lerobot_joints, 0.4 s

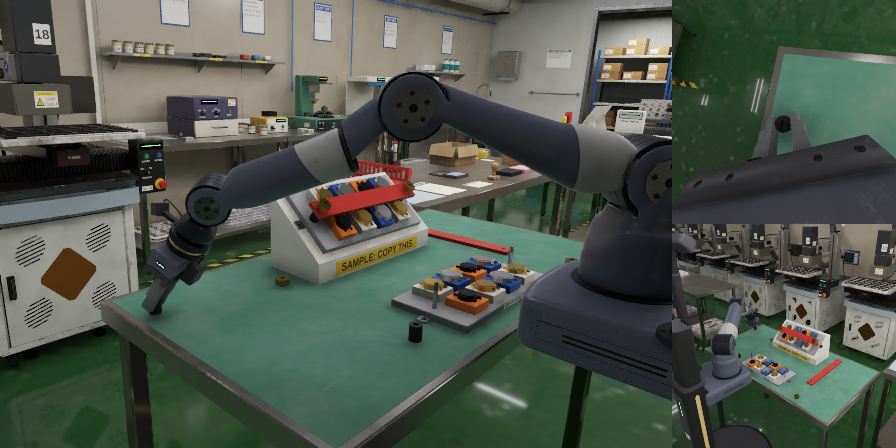R joints -40 81 31 -11 38 20, 666 480 29, 47 24 -85, 46 -89 0, 20. Torso joints 527. Base. Camera -129 871 404, 66 -70 -27, -72 -69 3
{"j1.pos": -40.3, "j2.pos": 80.5, "j3.pos": 31.0, "j4.pos": -11.2, "j5.pos": 37.8, "j6.pos": 20.2, "grip.pos": 18, "t1.pos": 526.6, "forward.pos": 0.0, "left.pos": 0.0, "turn_left.pos": 0.0}

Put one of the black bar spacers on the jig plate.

{"j1.pos": -38.4, "j2.pos": 63.7, "j3.pos": 53.4, "j4.pos": -3.9, "j5.pos": 31.1, "j6.pos": 6.7, "grip.pos": 11, "t1.pos": 526.7, "forward.pos": 0.1, "left.pos": -0.1, "turn_left.pos": 0.0}
